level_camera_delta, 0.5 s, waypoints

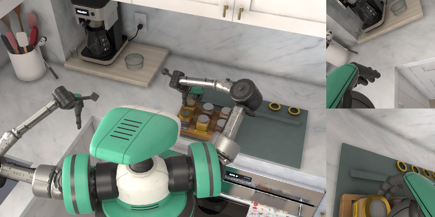R 109 1167 1227, -1 100 -1, 77 1 64, 48, tips 17 15 124, 23 78 125, 6 78 125, -10 43 56, -22 41 51. L -349 1037 1018, 0 100 0, 11 0 -99, 96, tips 15 12 123, 21 -106 124, 4 -106 125, -13 -107 122, -28 -104 102. Base. Camera 1258, -1 70 71, 100 2 0

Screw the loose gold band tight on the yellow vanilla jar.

R501499500500496500507t500496500i500504500m500504500r500499500l500500500 L500500500 B500500500
